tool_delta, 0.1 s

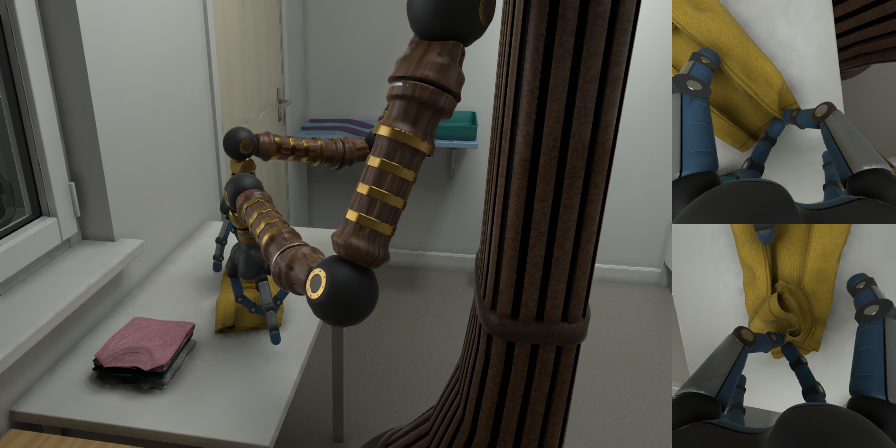R -223 642 1386, 4 100 0, -77 3 63, 0, tips 0 -11 176, 114 0 178, 0 7 174, -115 0 178. L -158 679 1144, 11 99 2, 96 -12 25, 0, tips 0 11 175, 116 0 177, 3 -8 173, -116 0 177. Base. Camera 1521, 0 38 92, 100 1 0

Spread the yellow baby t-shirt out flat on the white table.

R504504507499500508500t500509495i499500500m500489493r500500500 L500497502499500498500t500483489i500500500m497522483r500500500 B500500500
